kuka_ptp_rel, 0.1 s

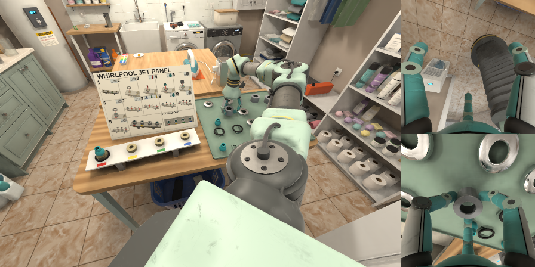R joints 74 91 -88 62 -110 92 -11, 287 -746 43, 0 0 -100, -70 72 0, 45, tips 0 -30 146, 26 15 146, -27 15 146. L joints 110 25 -91 95 -111 118 -58, 483 87 261, 0 0 -100, 0 -100 0, 142, tips 0 82 147, 71 -41 147, -71 -41 147. Torso joints 380. Base. Head -59 45. Camera 67 -74 557, 36 -61 -71, -86 -51 0

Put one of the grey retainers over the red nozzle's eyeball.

R: PTP_REL {A1 0.50, A2 1.03, A3 1.62, A4 4.97, A5 -2.22, A6 2.46, A7 -3.14}
R: GRIP(29.7)
